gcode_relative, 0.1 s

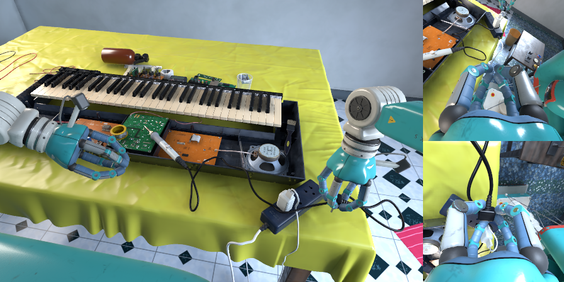R 416 -398 96, -22 2 -98, -71 68 17, 21, tips 0 -26 123, 12 0 122, 0 9 121, -21 0 122. L 361 38 178, 15 -85 -50, -34 -52 79, 8, tips 0 11 123, 10 0 123, 0 -10 123, -10 0 123. Camera 36 -194 559, 74 13 -66, 18 -98 2

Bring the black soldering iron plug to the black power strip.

T1 G91 G1 X-2.6 Y-2.9 Z-5.3 A0.2 B-0.4 C3.7 S6.4
T2 G91 G1 X0.0 Y0.0 Z0.0 A0.0 B0.0 C0.0 S7.4
